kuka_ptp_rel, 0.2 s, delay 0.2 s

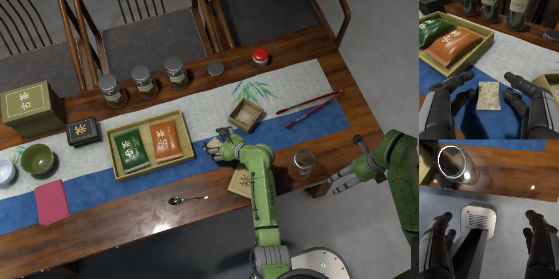R joints -4 -56 85 92 117 157 -159, 353 -156 172, 7 9 -99, 14 -99 -8, 126, tips 18 -74 147, 18 74 147, -18 74 147, -18 -74 147. L joints -14 1 22 72 122 72 -57, 646 200 45, 65 40 -64, 52 -86 0, 52, tips 18 34 146, 18 -34 147, -18 -33 146, -18 33 146. Torso joints 686. Camera 139 299 1275, 39 -6 -92, -29 -96 -6

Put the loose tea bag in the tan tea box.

L: PTP_REL {A1 0.03, A2 0.16, A3 -0.36, A4 -0.39, A5 -0.01, A6 -0.60, A7 0.60}
